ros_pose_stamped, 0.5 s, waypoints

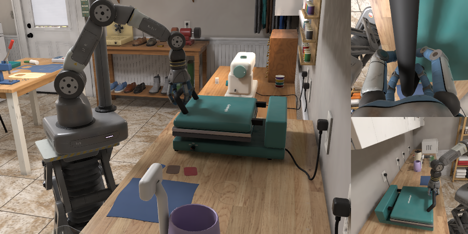R 176 373 169, 4 5 -100, 100 0 4, 30, tips 0 -21 123, 22 0 123, 0 22 123, -24 0 123. Camera 1377 -312 605, -82 45 -34, 49 87 -3
pose: {position: {x: 0.1761, y: 0.3725, z: 0.1685}, orientation: {x: -0.707, y: -0.707, z: -0.029, w: 0.004}}
gripper: {position: 0.0296}
thumb: {thumb_x: 0.0000, thumb_y: -0.0211, thumb_z: 0.1232}
index: {index_x: 0.0223, index_y: 0.0000, index_z: 0.1231}
middle: {middle_x: 0.0000, middle_y: 0.0218, middle_z: 0.1232}
ring: {ring_x: -0.0241, ring_y: 0.0000, ring_z: 0.1228}

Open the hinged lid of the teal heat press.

gripper: {position: 0.0121}
thumb: {thumb_x: 0.0000, thumb_y: -0.0115, thumb_z: 0.1233}
index: {index_x: 0.0132, index_y: 0.0000, index_z: 0.1232}
middle: {middle_x: 0.0000, middle_y: 0.0128, middle_z: 0.1233}
ring: {ring_x: -0.0168, ring_y: 0.0000, ring_z: 0.1228}
